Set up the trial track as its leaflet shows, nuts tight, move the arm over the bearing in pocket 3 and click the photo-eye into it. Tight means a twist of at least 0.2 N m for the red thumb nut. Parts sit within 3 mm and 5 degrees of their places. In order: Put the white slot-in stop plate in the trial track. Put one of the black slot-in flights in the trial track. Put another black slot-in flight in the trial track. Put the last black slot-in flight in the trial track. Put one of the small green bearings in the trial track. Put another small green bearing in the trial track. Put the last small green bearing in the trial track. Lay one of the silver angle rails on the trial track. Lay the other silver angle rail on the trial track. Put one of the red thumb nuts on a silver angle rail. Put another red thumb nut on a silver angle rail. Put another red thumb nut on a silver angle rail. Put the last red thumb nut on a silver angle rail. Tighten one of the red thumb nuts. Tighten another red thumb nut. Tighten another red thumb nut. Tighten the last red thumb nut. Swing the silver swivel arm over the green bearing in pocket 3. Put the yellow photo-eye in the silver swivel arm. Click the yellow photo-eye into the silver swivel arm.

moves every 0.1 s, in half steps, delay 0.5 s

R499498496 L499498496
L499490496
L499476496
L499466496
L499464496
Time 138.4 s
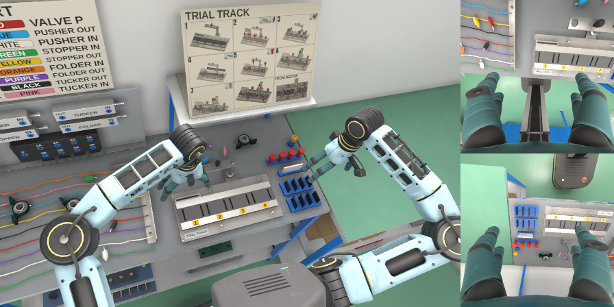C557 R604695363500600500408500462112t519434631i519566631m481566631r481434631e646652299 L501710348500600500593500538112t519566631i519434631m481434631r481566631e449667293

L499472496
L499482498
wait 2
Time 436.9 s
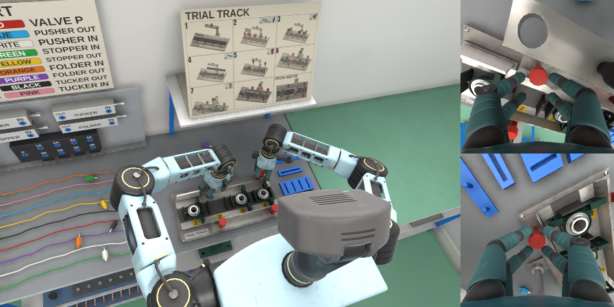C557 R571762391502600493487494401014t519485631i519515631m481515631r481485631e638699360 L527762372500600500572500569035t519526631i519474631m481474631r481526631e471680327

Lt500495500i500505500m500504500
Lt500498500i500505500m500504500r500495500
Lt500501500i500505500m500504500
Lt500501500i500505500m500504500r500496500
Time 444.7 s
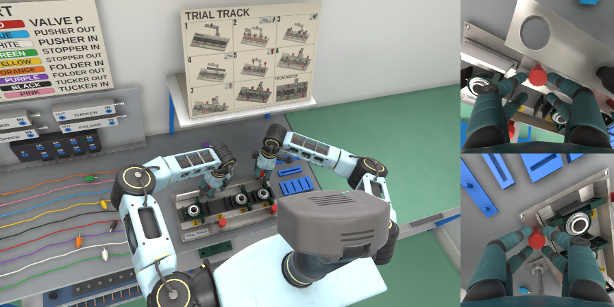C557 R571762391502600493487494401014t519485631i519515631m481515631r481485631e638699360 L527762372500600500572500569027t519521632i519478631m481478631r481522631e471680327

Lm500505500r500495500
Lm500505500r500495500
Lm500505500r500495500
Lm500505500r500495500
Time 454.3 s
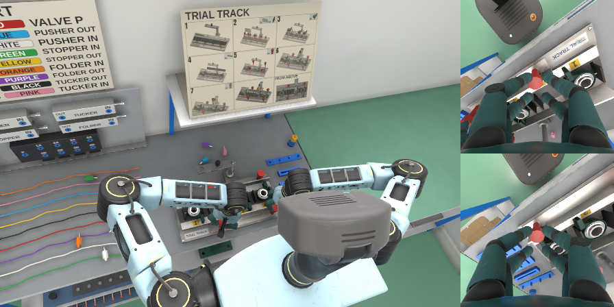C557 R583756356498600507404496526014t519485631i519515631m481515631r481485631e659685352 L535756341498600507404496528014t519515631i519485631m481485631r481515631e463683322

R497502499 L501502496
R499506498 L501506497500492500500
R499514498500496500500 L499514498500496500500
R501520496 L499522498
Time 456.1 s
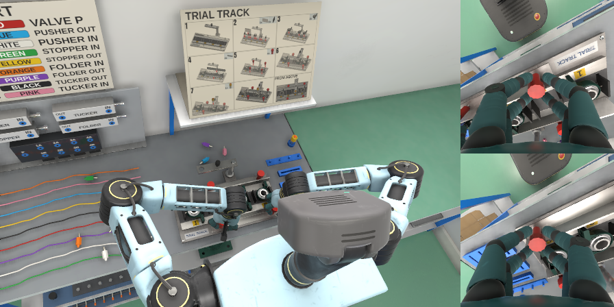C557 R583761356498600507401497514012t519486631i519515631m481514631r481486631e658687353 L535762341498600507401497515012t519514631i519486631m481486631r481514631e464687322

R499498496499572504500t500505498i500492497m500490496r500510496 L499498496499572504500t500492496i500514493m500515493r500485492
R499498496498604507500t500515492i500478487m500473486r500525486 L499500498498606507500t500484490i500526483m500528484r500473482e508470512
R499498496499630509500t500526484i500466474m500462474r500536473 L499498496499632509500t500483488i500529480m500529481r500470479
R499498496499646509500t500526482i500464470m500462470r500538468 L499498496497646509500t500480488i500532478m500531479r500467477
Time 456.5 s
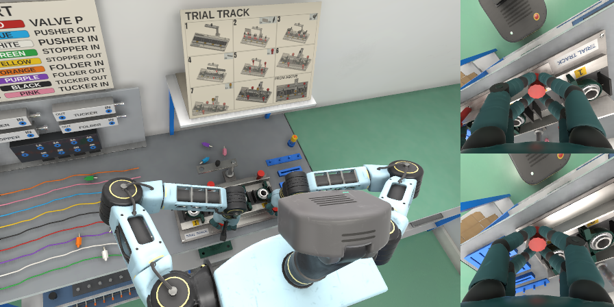C557 R583761357498600507402497522000t519493631i519508631m481510632r481492632e657687353 L535762341498600507403496523000t519507631i519492632m481489631r481508632e464687322

R499498496499652509500 L497496497497652511500t500479486i500534474m500533476r500466474
R499498496497654511500 L497496497497654511500t500476484i500537470m500535472r500463470e515460514
R499496496497654511500t499524484 L496496495497654511500
R499496496499654511500 L497496497497654511500t499477485
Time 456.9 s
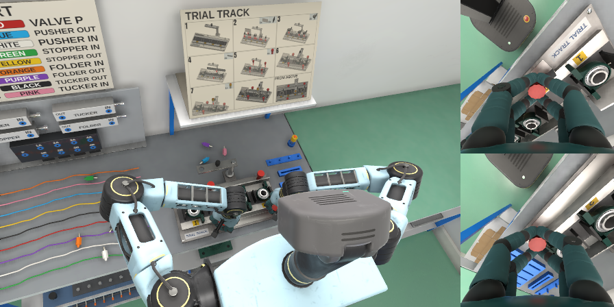C557 R583762357498600506423494563000t519495630i519505630m481505630r481495631e658688352 L535762341498600507424494565000t519504629i519494630m481494629r481505630e465683323

R499496496499654511500 L497496497497654509500
R499496496499654511500e502508493 L497496497497654509500e516462509
R499498496499654511500 L497496497497654511500
R499498496497656511500 L497496497497654511500
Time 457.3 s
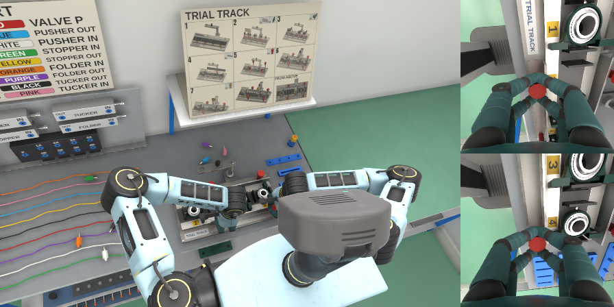C557 R583762357498600506496494600000t519496629i519505630m481505630r481495631e658691350 L536762341498600507498493600000t519504629i519494630m481495629r481505630e467677326

R499498496497656511500 L497496497497654511500
R497496497499654511500 L497496497497654511500
R497496497499654509500 L497496497497654511500e522466508
R497496497499654509500 L497496497499654509500
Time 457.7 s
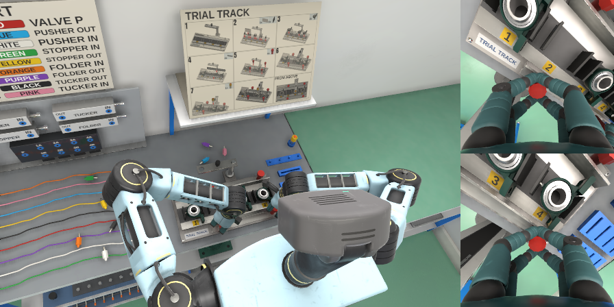C557 R583762357498600506580498560000t519496629i519505630m481505630r481495631e659693349 L535762341498600506581498559000t519504629i519495630m481495629r481505630e469672327

R499496496499654509500 L497496497497654509500
R499496496499654509500 L496496495497654509500
R499496496499654509500 L496496495497656509500
R499496496499654509500 L498496494497656509500
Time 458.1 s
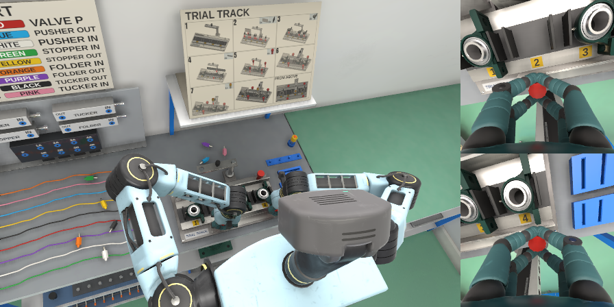C557 R583762357498600506599503489000t519496629i519505630m481505630r481495631e659695347 L535762341498600506599503488000t519504629i519495630m481495629r481505630e472667328

R499496496499656509500e499514492 L496496495497654509500e520472502
R497496497499656509500 L496496495499654511500
R497496497499654509500 L496496495497654511500
R499496496499654509500 L496496495497654511500
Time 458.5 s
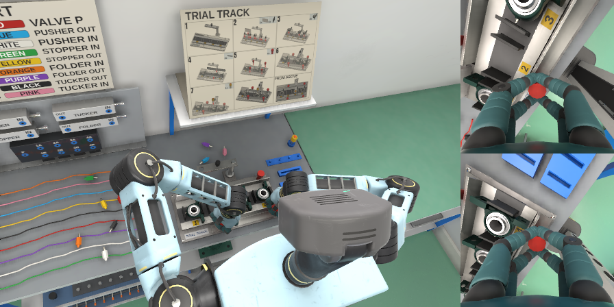C557 R583762357498600506557506418000t519496629i519505630m481505630r481495631e659698345 L535762341498600506556506418000t519504629i519495630m481495629r481505630e475663329

R497496497499654509500 L497496497497654511500
R499496496499654511500 L497496497497654509500
R499496496499630509500 L496496495497630509500
R499496496500584506500 L497496497498584507500
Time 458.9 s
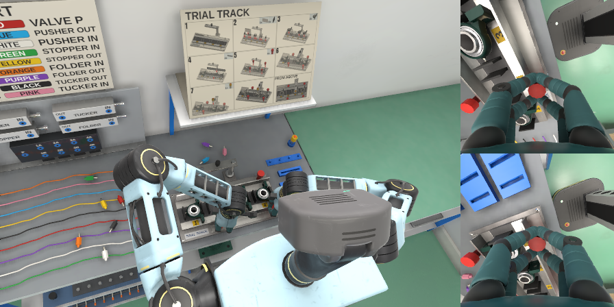C557 R583762357498600506475506403000t519496629i519505630m481505630r481495631e659701344 L535762341498600507474506404000t519504629i519494630m481495629r481504630e478659330

hold
hold
Rt500520488i500470478m500469477r500532476
Rt500517490i500474482m500472481r500528480
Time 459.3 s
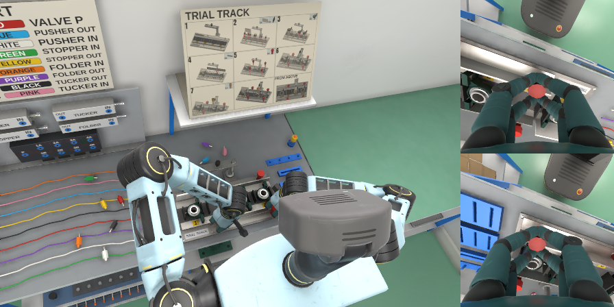C557 R583762357498600506412502453000t519496629i519505630m481505630r481495631e659705341 L535762341498600506411501454000t519504629i519494630m481495629r481504630e480656330

Rt500517491m500473482r500528481 Lm500534473
R499496496500496500500t499511494i500481488m500480488r500520487 L496496495502494499500t500485490i500528480m500526482r500472480
R499496496502484499500t499499499i500496497m500496497r500504496 L496496495502482499500t500499498i500509494m500507495r500492494
R499496496503442497500t499491502i500508501m500508501r500492500 L496496495503442497500t499509502i500493500m500493501r500508500e496502499
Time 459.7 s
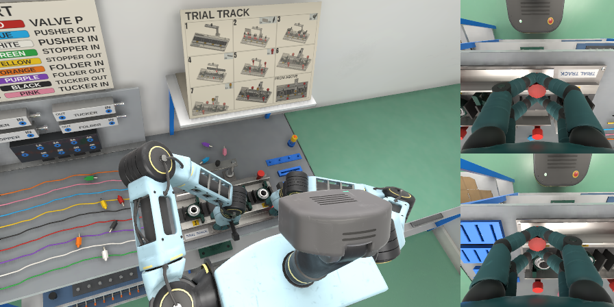C557 R583762357498600506405500469000t519496629i519505630m481505630r481495631e659705340 L535762341498600506404500471000t519504629i519494630m481495629r481504630e480656330

R499496496504398492500t500491502i500509501m500509501r500491500 L499496496504398492500t499510503i500491501m500492502r500510501
R499496496503364491500t500492501i500509501m500509501 L499496496503362491500m500493502
R499498496503348491500m500507501 L499498498505346490500t500504501i500492502m500494502r500506502e485516499
R499500498501342489500t500499500i500502500m500502500 L499500498503342491500i500496501r500503501
R500500500503340489500e498476520 L499500498504340488500i500499500m500499500r500501500
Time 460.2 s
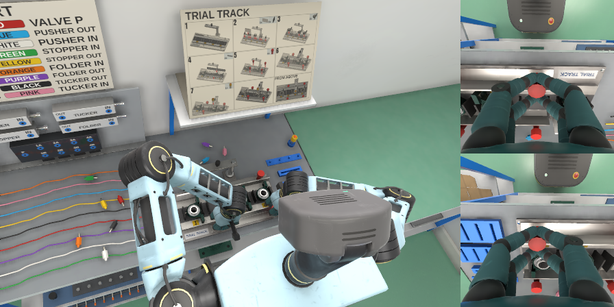C557 R583762357498600507408501460000t519492630i519507630m481506630r481492630e659705341 L535762341498600506408500462000t519507629i519493630m481492629r481505629e480656330

R499500498503340489500i500499500 L499500498504340488500
R499498498503340491500 L499500498504340488500i500501500e484522497
R499498496503340491500 L499500496503340489500
R499498498503340491500 L499498498505340490500
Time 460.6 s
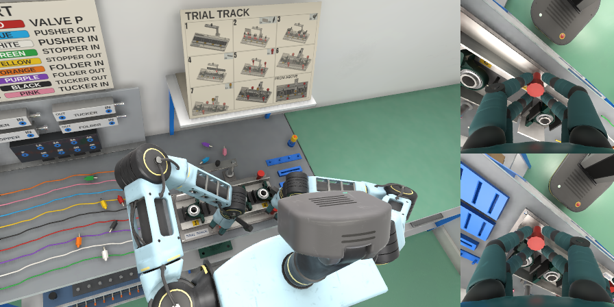C557 R583761356498600507463506407014t519485631i519515631m481515631r481485631e659702343 L535762340497600506462505408014t518515631i519485631m481485632r481514631e478658330

R499498498503340489500 L499498498505340490500
R499498498503340489500 L499498498505340490500
R499498498503340489500 L499500498504340488500e484528495
R499498498503340491500 L497500497504340488500
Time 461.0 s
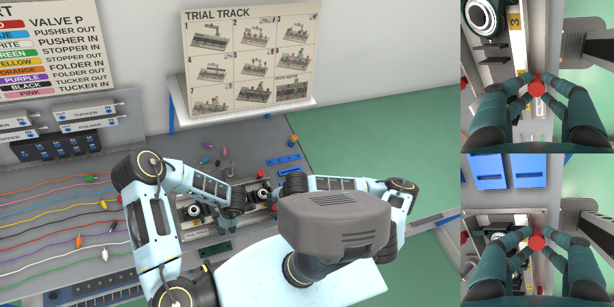C557 R583762356498600507558507419013t519485631i519515631m481515631r481485631e659698345 L535762340498600506558506418013t518515631i519485631m481485631r481514631e475662329

R499500496503340491500e496478514 L499500496503340489500
R499500496503340491500 L499500496503338489500
R499498498503340489500 L499500498503340491500
R499498498503340489500 L499500498503340491500e487528494
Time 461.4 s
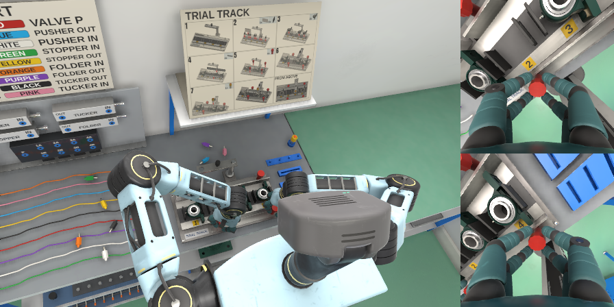C557 R583761357498600507600502494013t519485631i519514631m481515631r481485631e659696347 L535762341498600507600503493013t518515631i519485631m481485631r481514631e472666328

R499498498503340489500 L499498498505340490500
R499500496503340489500 L499498498505340490500
R499498498503340491500 L499498498504338488500
R499498498503338491500 L499500498503340489500
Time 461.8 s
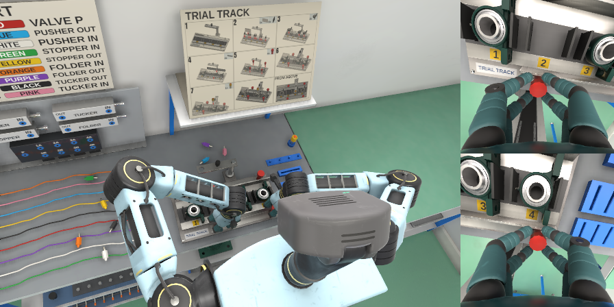C557 R583762356498600507567496574013t519485631i519514631m481515631r481485631e659693349 L535762340498600506568497573013t518515631i519485631m481485631r481514631e469671327

R499498498501338489500 L499500496503340489500e487538487
R499498498503340489500 L499500498503340489500
R499500498503340489500 L499500498503340491500
R499500498503348489500 L499500498503348491500
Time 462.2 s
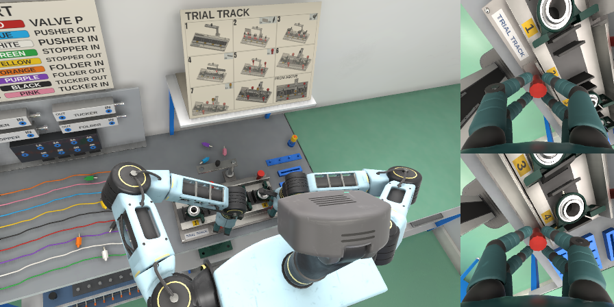C557 R583761356498600507496493600013t519485631i519514631m481515631r481485631e658691351 L535762341498600507497493600013t518515631i519485631m481485631r481514631e467677326

R499500498502390493500 L497500499504388492500
R497498499501436496500 L497500497503436495500
hold
hold
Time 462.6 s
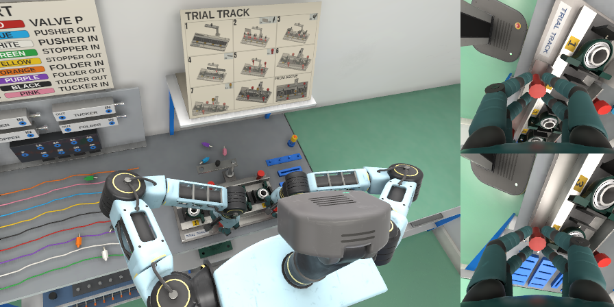C557 R583761357498600507414495550013t519485631i519514631m481515631r481485631e658688352 L535762341498600506414495551013t518515631i519485631m481485631r481514631e465683323

hold
hold
hold
R499500496500504500500t500505500i500496500m500495500r500504500 L499498498500502500500t500495500i500506500m500506500r500495500
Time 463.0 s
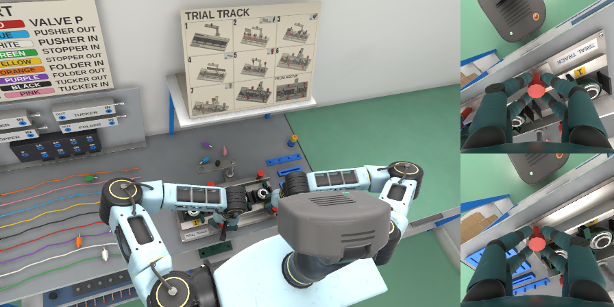C557 R583761357498600507401497515013t519485631i519514631m481515631r481485631e658687352 L535762340498600507401497516013t518515631i519485631m481485631r481514631e464687322

L499498498500504500500e503492503
R499500498500508500500t500505500i500495500m500495500r500504500 L499500498500508500500t500495500i500506500m500506500r500495500
R499498498500512500500t500505500i500495500m500495500r500504500 L499500498501514502500t500494500i500506500m500500499r500495500
R499498498501532502500t500505500i500495500m500495500r500499500 L499500496499530503500t500495500i500506500r500499500
R499498496499554504500t500505500i500495500m500500499 L499500496499554504500t500495498i500508496m500511496r500492497
R499498496500590506500t500505498i500493497m500492497r500508497e502500499 L499500498498590507500t500488493i500520488m500524489r500479489
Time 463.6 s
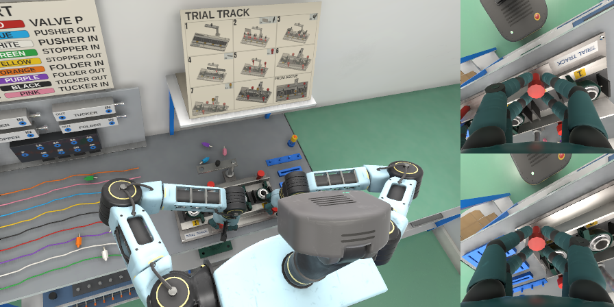C557 R582761357498600506401497515009t519488631i519513631m481513631r481487631e658687352 L535762340498600507401497516008t518512631i519488631m481487632r481512631e464687322

R499498498499620509500t500515491i500478487m500476487r500525488 L499498498498620507500t500482488i500529480m500532481r500470481
R499498498499640509500t500524485i500467476m500464476r500535477 L499498496497640509500t500481487i500531477m500532478r500470478e509460514
R499498496497650509500t500527482i500463470m500462470r500536472 L497496497497650509500t500478486i500535473m500534475r500467475
R499498496497652509500 L497496497497652511500t500477484i500537469m500536471r500465471
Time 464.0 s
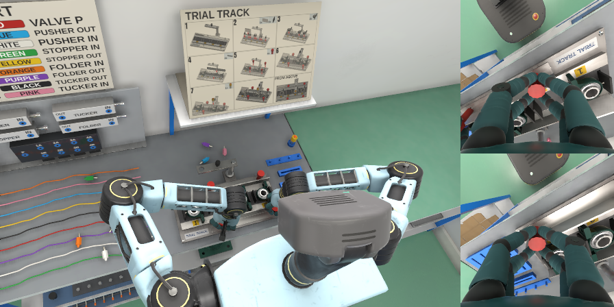C557 R583761357498600507403497525000t519493632i519508631m481509632r481488631e658688352 L535762340498600506404496526000t518507632i519493632m481488631r481510632e465685322

R499498496497654509500t499525483 L497496497497654511500i500537470r500465472
R499498496499654509500r500534473 L497496497497654511500e515460512
R497498497499654509500 L497496497497654509500t499477485
R499498496499654511500 L497496497497654509500
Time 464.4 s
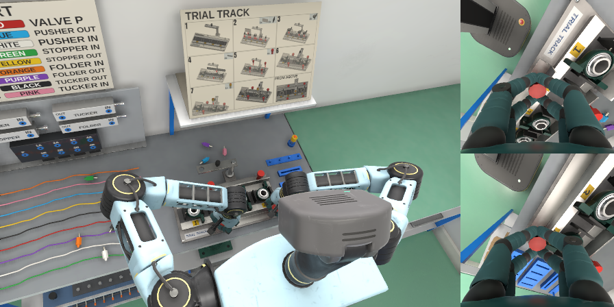C557 R583762357498600507446493584000t519496630i519505630m481505630r481495629e658689352 L536762341498600506447493585000t519504629i519495630m481495630r481505630e466680324

R499496496499654511500 L497496497497654509500
R499496496499654511500 L497496497497654511500e518464509
R499496496499656511500 L497496497497656511500
R499498496499656511500 L497496497497654511500
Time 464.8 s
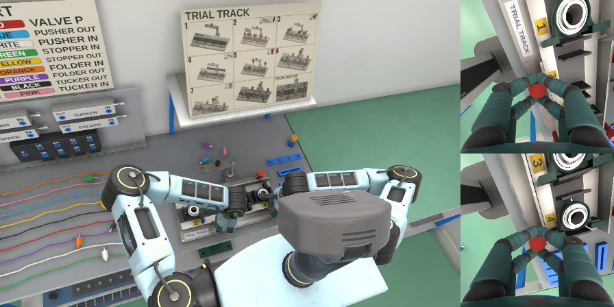C557 R583762357498600506528494596000t519496630i519505630m481505630r481495629e658692350 L535762341498600507529494595000t519504629i519495630m481496629r481505630e468675326

R499498496499654511500 L499496496497654511500
R499498496499654511500 L499496496499654509500m500535472
R499498496499654509500 L499496496499654509500e518468504
R499498496497654509500e500514494 L499496496497656509500
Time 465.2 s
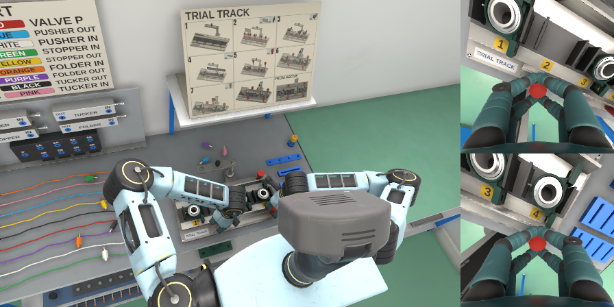C557 R583762357498600506591499542000t519496630i519505630m481505630r481495629e659694348 L535762341498600506591499541000t519504629i519495630m481496629r481505630e471669328

R499496496497654509500 L498496494497656511500
R499496496499654509500 L498496494497654511500
R499496496499654509500 L498496494497654509500
R499496496499654509500 L496496495497654509500
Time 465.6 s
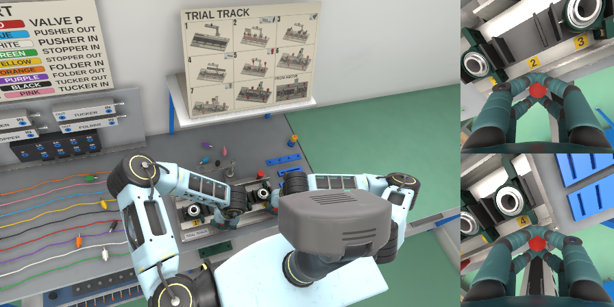C557 R583762357498600507595504469000t519496630i519505630m481505630r481495629e659697346 L535762341498600506595504468000t519504629i519495630m481496629r481505630e473665329

R499496496499656509500 L496496495497654509500
R499496496499656511500 L496496495497654511500
R499496496499654511500e498516488 L496496495497654511500e520476502
R497496497499654511500 L496496495497654511500
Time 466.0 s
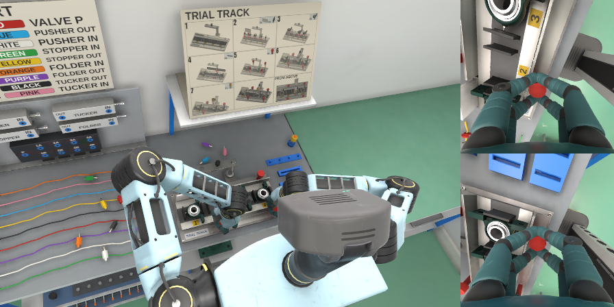C557 R583762357498600506538506408000t519496630i519505630m481505630r481495629e659699345 L535762341498600507537507407000t519504629i519495630m481496630r481505630e476661329

R497496497499646509500 L496498495497648511500
R497496497498608507500 L496496495499608509500m500535471
R497496497499562504500 L496496495499562504500
hold
